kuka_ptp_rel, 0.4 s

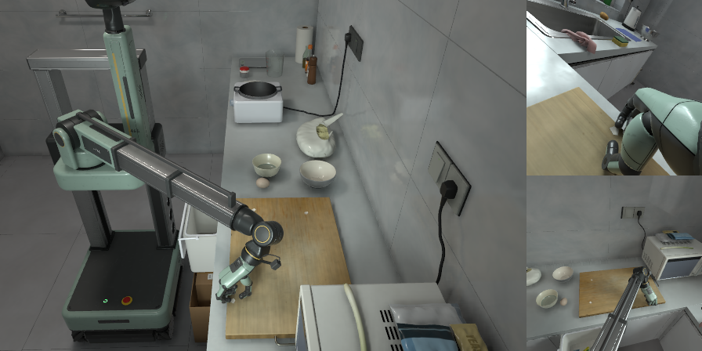R joints -52 87 229 229 145 103 -57, 648 582 19, 12 2 -99, 31 -95 2, 11, tips 17 28 107, 17 66 108, 6 43 74, -10 41 66. Torso joints 569. Camera 1381 634 1003, -81 3 -59, 3 100 1

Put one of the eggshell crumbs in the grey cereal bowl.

PTP_REL {A1 -0.58, A2 0.02, A3 -0.9, A4 -0.9, A5 -0.57, A6 -1.76, A7 -3.52}
